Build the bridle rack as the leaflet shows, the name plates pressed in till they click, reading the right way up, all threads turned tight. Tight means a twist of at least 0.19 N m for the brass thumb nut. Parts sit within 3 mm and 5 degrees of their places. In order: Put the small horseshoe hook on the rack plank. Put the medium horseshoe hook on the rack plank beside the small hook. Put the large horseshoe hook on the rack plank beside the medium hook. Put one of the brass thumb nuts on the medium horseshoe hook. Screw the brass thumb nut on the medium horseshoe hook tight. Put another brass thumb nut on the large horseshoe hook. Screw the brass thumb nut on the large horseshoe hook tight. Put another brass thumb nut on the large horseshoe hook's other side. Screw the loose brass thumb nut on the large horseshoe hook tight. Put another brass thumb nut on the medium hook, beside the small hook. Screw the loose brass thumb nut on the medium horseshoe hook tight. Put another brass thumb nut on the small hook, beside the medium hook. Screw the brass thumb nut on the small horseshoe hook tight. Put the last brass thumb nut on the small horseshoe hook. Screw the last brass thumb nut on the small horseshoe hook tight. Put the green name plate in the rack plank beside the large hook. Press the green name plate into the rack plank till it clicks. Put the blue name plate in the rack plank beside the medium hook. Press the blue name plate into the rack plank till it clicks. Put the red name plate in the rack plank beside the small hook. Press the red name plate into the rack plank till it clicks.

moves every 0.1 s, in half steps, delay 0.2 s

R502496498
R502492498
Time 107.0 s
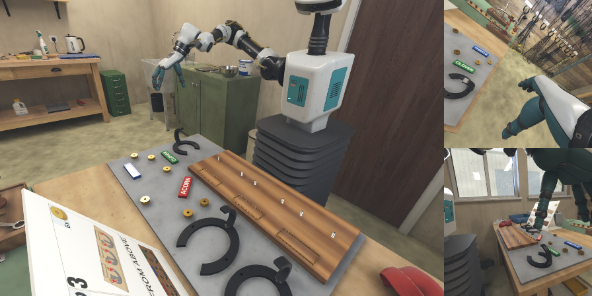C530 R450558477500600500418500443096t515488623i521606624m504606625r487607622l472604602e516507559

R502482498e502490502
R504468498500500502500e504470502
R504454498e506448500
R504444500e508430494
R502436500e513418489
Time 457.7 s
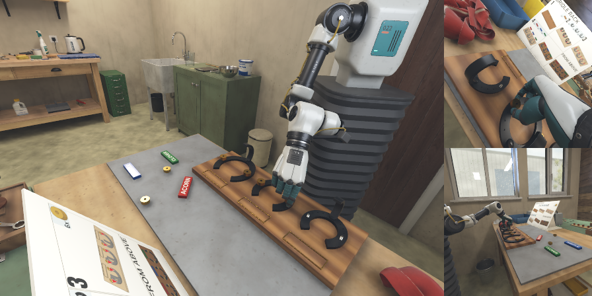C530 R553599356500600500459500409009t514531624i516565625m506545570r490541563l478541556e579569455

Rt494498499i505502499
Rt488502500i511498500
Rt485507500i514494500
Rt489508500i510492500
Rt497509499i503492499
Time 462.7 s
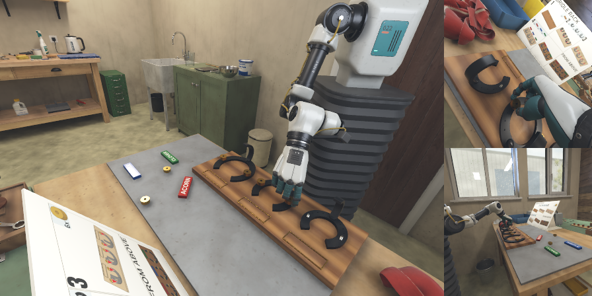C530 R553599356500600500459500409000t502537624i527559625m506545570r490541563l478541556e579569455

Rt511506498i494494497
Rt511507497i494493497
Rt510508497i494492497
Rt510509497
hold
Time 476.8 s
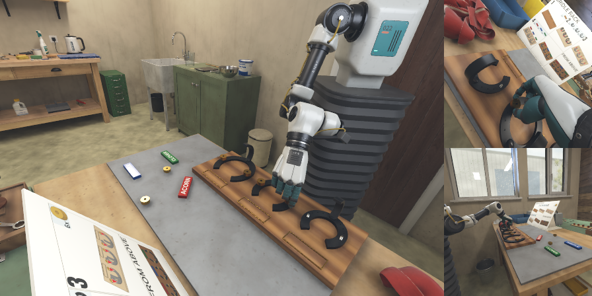C530 R553599356500600500459500409007t508532624i521563626m506545570r490541563l478541556e579569455

Rt502498500i499501500
Rt501495500i500504500
Rt499496500
Rt494498499i505502499
Rt488502500i511498500
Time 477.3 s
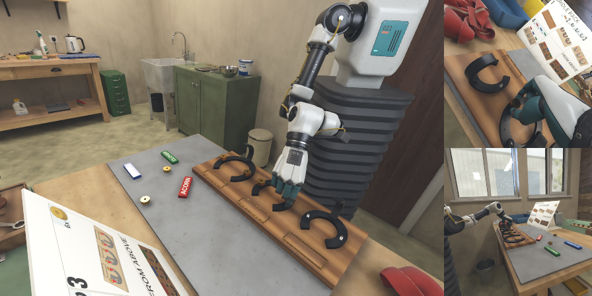C530 R552599356500600500459500409011t515529624i515566626m506545570r490541563l478541556e579569455

Rt485506500i514494500
Rt489508500i510492500
Rt497509499i503492499
Rt505510499i497491498
Rt508510499i494490498
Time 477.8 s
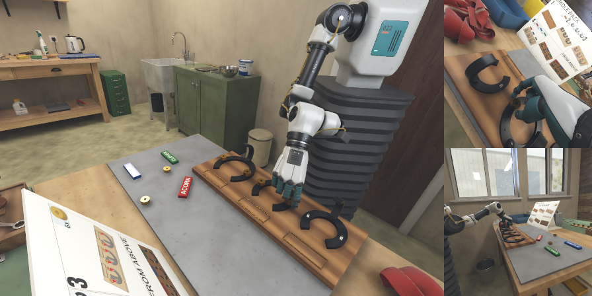C530 R553599356500600500459500409007t500532624i529563625m506545570r490541563l478541556e579569455

Rt508506500i495493498
Rt508505500
Rt509505499i496494497
Rt510505498i495494497
Rt511505498i494494497
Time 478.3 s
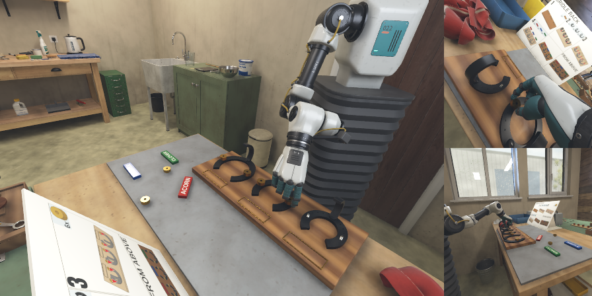C530 R553599356500600500459500409000t502537624i527559625m506545570r490541563l478541556e579569455

Rt511506497i493493497
Rt511508497i494492497
Rt510509497i496491497
hold
Rt504500500i498501500
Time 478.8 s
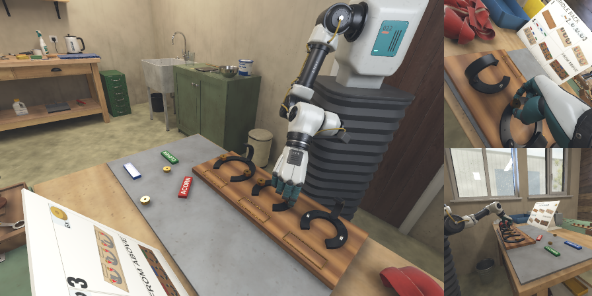C530 R553599356500600500459500409008t510531624i518564625m506545570r490541563l478541556e579569455

Rt502497500i498504500
Rt502496500i499504500
R502498500t497497500i503503500
Rt490500500i509499500
Rt485505500i513495500
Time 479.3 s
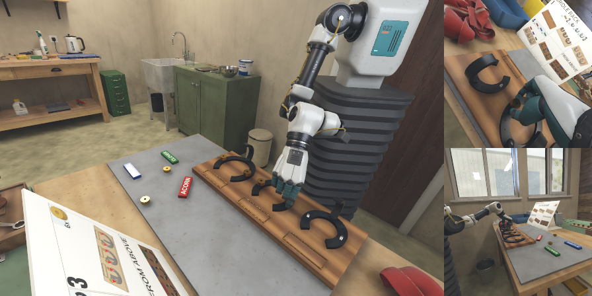C530 R553599356500600500459500409013t515528624i515567625m506545570r490541563l478541556e579569455

Rt486508500i512493500
Rt494509499i506492499
Rt502510499i499491498
Rt508510499i495490498
Rt509506500i494492499
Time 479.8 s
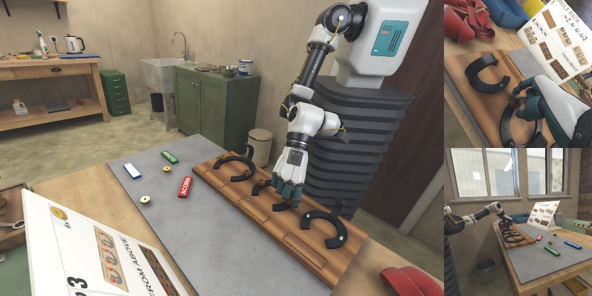C530 R553600356500600500459500409005t499534624i530562625m506545570r490541563l478541556e579569455

Ri495493498
Rt509505499i496494497
Rt510505499i496494497
Rt511506498i495494497
Rt511506497i493494497
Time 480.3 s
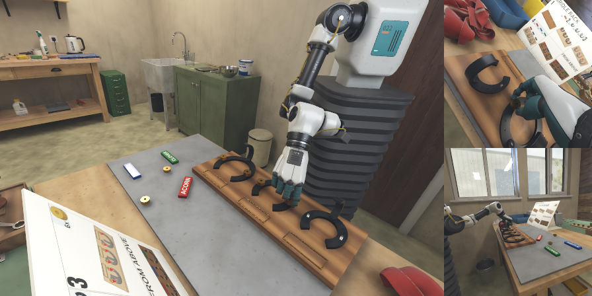C530 R553599356500600500459500409001t502536624i526559626m506545570r490541563l478541556e579569455

Rt511507497i493493497
Rt511509497i494492497
Rt510510497
Rt506500500i498500500
Rt504498500i499503500
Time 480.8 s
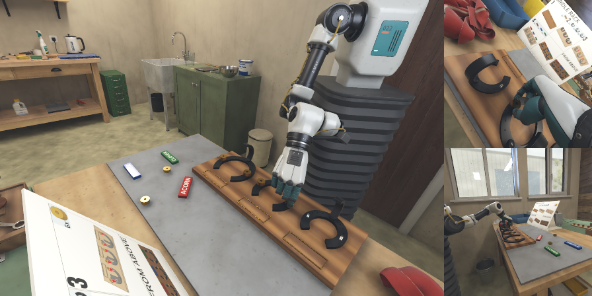C530 R553600356500600500459500409008t510531624i517564625m506545570r490541563l478541556e579569455

Rt502496500i499505500
Rt499497500i500503500
Rt493499500i506501500
Rt487503500i512497500
Rt485507500i514493500
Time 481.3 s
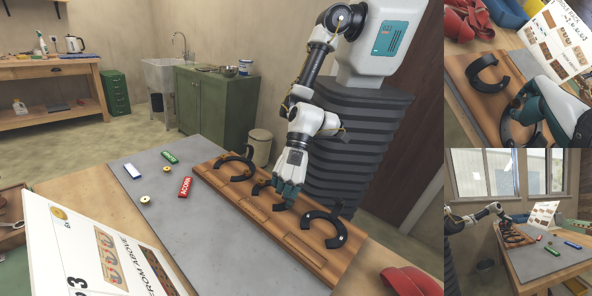C530 R553600356500600500459500409014t515527624i515568625m506545570r490541563l478541556e579569455

Rt490508500i509492500
Rt499509499i502492499
Rt506510499i496490498
Rt509510498i494490497
Rt508505500i495493498
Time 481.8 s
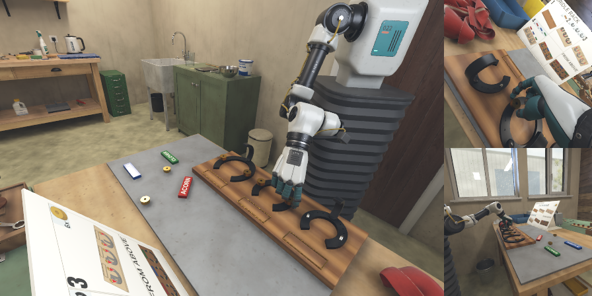C530 R552600356500600500459500409005t499533624i530561625m506545570r490541563l478541556e579569455

Rt508505500
Rt509505499i495494497
Rt510505498i494494497
Rt512505498i494494497
Rt512506498i494494497
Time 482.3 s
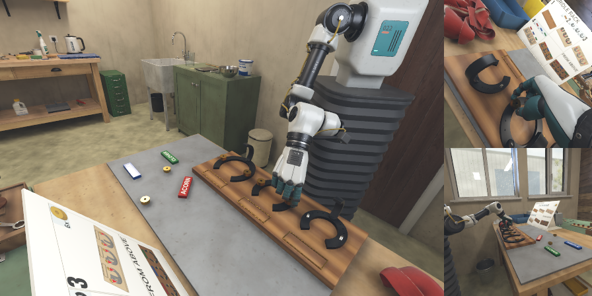C530 R553600356500600500459500409001t502536624i526559625m506545570r490541563l478541556e579569455

Rt513508498i495493498
Ri496492498
Rt511510497
R502496502500502500500t507508498i499492498
Rt506501499i499499499
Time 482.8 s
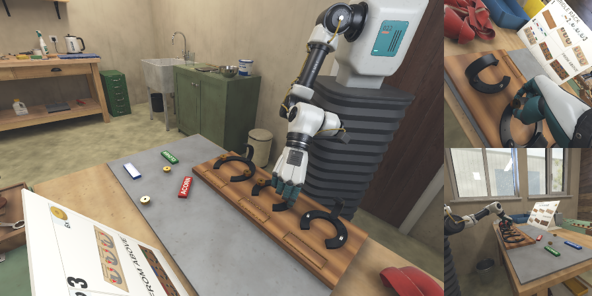C530 R552600356500600500459500409007t509532624i517564626m506545570r490541563l478541556e579569455

Rt504496500i498504500
Rt504496500i498504500
hold
Rt500498500i500502499
Rt499499500
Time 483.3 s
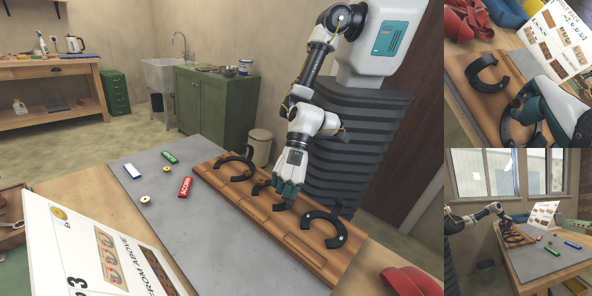C530 R552600356500600500459500409013t515528624i515567626m506545570r490541563l478541556e579569455

Rt500501500i500500501
Rt501500500i500500501m500499501r500500501l500499501
Rt500499500i500499500m500500502r500500502l501498503
hold
R502498500m500500502r500500502
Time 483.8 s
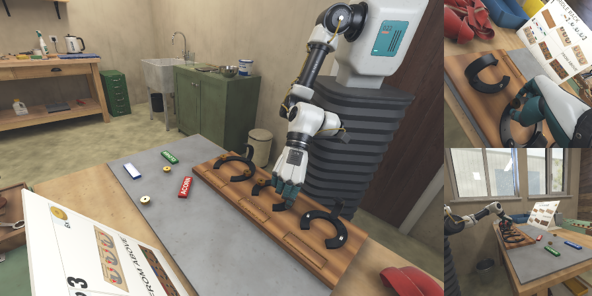C530 R552599356500600500459500409014t515527624i515569626m506544570r490541563l478540557e579569455

R502498498m500500502r500499501
R502498496500498502500r500499501
Rm500500502
hold
R502496500m500499501
hold
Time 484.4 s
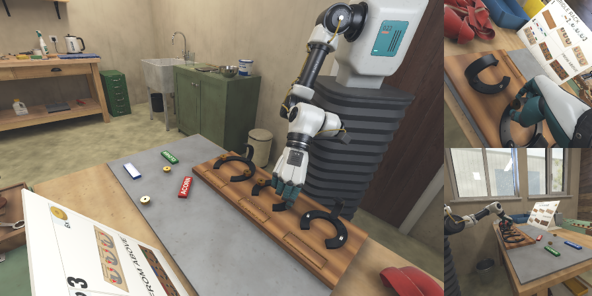C530 R552600356500600500459500409015t515526624i515568625m506544573r490540566l479539559e580569454

Rt500501500i500498500
Rt500504500i500495500
hold
Rt500499500i500495500
Ri500495500
Rt500502500i500498500
Rt501512497i502489496m500500499r500500499l500500499
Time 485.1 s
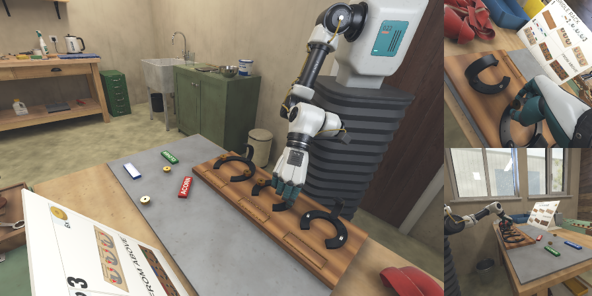C530 R552600356500600500459500409012t515527624i515564626m506543574r490540566l479539559e580569454

Rt502518496i503484494m500500497r500500497l500500497
Rt501515496i502486495l501500497
R502496502500512500500t502515496i502486495m500500497r500500497
R502496502500526500500t502515496i502485495m500500497r500500497l501501498
R502496502500538500500t502516496m500500497l500500498
R502496502500542502500t503519494i503482493m500500497r500500497l500500498
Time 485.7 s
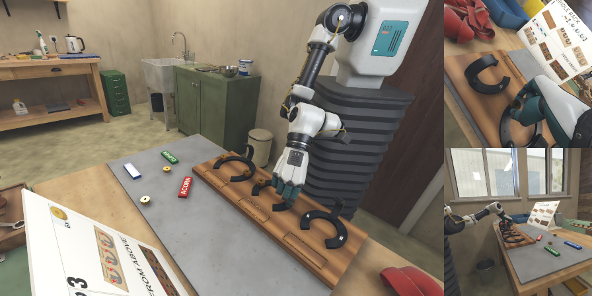C530 R552600356500600500458500409009t514528624i515562625m507544571r490540563l479539556e580569454

R502496502500542502500t505522493i504479492m500500497r500500497l500500498
R502496502500542500500t506524492i504477491m500500497l500501498
R502496502500542500500t507525491i503476490m500500497r499501498l500501498
R500496502502544500500t508525491m500500497
R502496502502544500500m500501498r500501499l500501499
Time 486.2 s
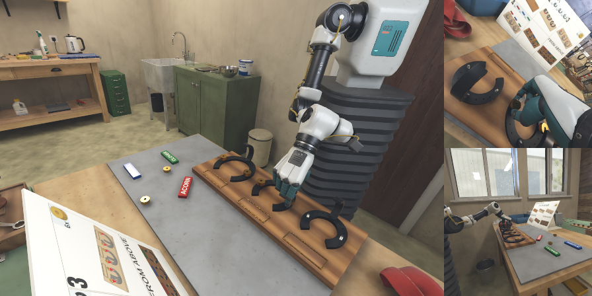C530 R552600356500600500434499425009t512529624i517562625m507544567r491540559l479540553e588570450

R502496500500542500500t509525491i499476489m500501498r500501499l500501499
R502496500500542502500
R500496502502542502500t508518495i498483494r500501499l500501499
R500496508502542502500t505520493i503482493r500501499
R500496510500542500500t505523492i504479492
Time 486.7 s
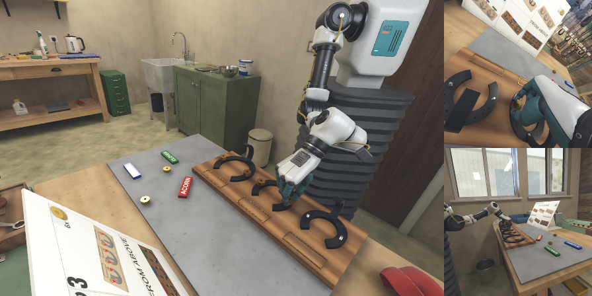C530 R553600355500600500411500455008t515530624i515561625m507545563r490542557l478541551e594569443

R500496508500536500500t505524491i504477490r499501499
R502496508502526500500
R502496508502518500500
R502496508502516500500t506524491
R502496508502516500500
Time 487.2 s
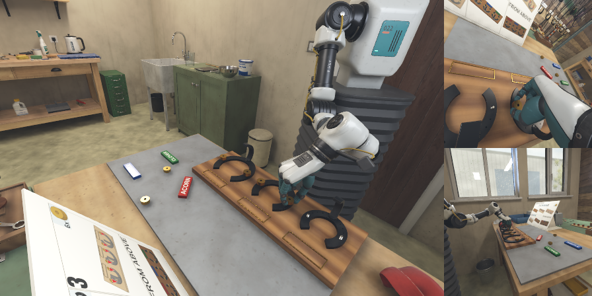C530 R552600355500600499402500483008t515530624i517561625m507545562r490543556l478542551e597566437

R502496508502516500500
R502496510502522500500
R502496510500532500500
R502496510502528500500t508524491
R502496508502516500500
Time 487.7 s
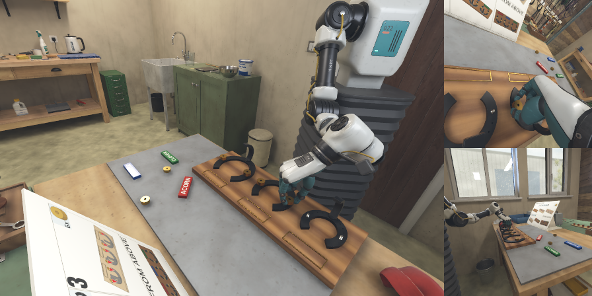C530 R552600355500600500400500496007t514530624i517561625m507545562r489543556l478542551e598565434

Rt497515494i502484492
Ri502486494
R504498504500500500500t492487506i496511504m500500503r500499502l501499502
Rt492493505i494511503m499499512r501497511l501497509
Rt492495504
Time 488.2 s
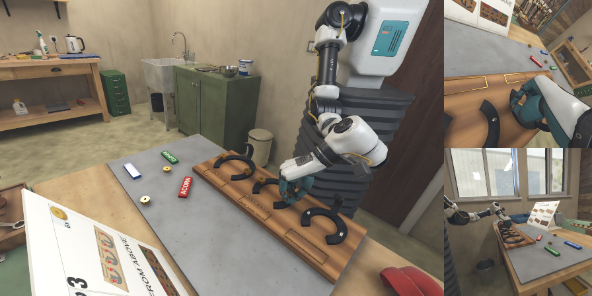C530 R552599356499600500400499508000t523544620i522551623m507545562r489543556l478542551e598564431

Rt494500502r500499507
Rt495502501m500500502
Rt495503501
R504496506t494480500i499508500
R502490504t494474499i499509500
